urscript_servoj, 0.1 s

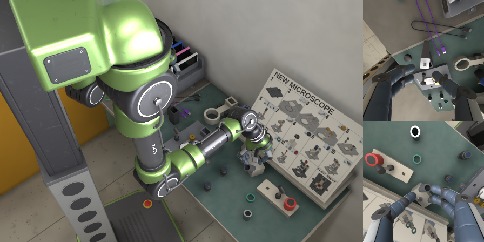R joints -13 -3 95 -33 -68 -122, 492 -181 882, 0 1 -100, -78 63 0, 30, tips 0 -24 146, 12 23 147, -12 23 147. L joints 31 -16 113 36 -79 138, 365 292 921, -11 -24 -96, 96 -27 -4, 34, tips 0 26 146, 12 -25 147, -12 -26 147. Torso joints 764. Base. Camera -59 -692 1991, 28 56 -78, 89 -45 0
servoj([-0.2274, -0.0451, 1.6561, -0.5682, -1.1940, -2.1290]) # right
rq_move(195) # right
set_thumb([0.000, -0.024, 0.146]) # right
set_index([0.012, 0.023, 0.147]) # right
set_middle([-0.012, 0.023, 0.147]) # right
servoj([0.5397, -0.2731, 1.9663, 0.6350, -1.3870, 2.4092]) # left
rq_move(185) # left
set_thumb([0.000, 0.026, 0.146]) # left
set_index([0.012, -0.025, 0.147]) # left
set_middle([-0.012, -0.026, 0.147]) # left
set_torso([0.764])
set_base([0.000, 0.000, 0.0000])

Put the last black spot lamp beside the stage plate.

servoj([-0.0473, 0.0168, 1.5647, -0.5118, -1.0558, -2.2910]) # right
servoj([0.5390, -0.2731, 1.9664, 0.6342, -1.3870, 2.4098]) # left
set_base([0.000, 0.000, -0.0001])
